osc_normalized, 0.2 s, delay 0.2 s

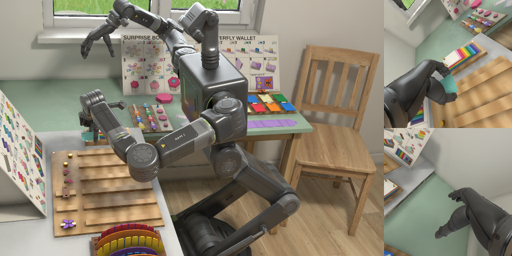R 368 -430 254, 0 0 -100, 100 0 0, 96, tips 15 -12 123, 21 106 124, 4 106 125, -13 107 122, -28 104 102. L 443 -82 83, -1 -1 -100, 8 100 -1, 52, tips 15 -13 124, 24 -80 125, 6 -80 125, -10 -43 56, -22 -42 51. Base. Camera 711 1493 1060, -33 -80 -50, -94 33 10

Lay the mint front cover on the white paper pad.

[0.000, -0.002, -0.001, 0.000, 0.000, 0.000, -1.00, 0.000, 0.000, 0.000, 0.000, 0.000, 0.000, 0.000, 0.000, 0.000, 0.000, 0.000, 0.000, 0.000, 0.000, 0.000, -0.096, -0.242, 0.001, 0.000, 0.000, 0.000, 0.23, 0.000, 0.000, 0.000, 0.000, 0.000, 0.000, 0.000, 0.000, 0.000, 0.000, 0.000, 0.000, 0.000, 0.000, 0.000, 0.000, 0.000, 0.000]
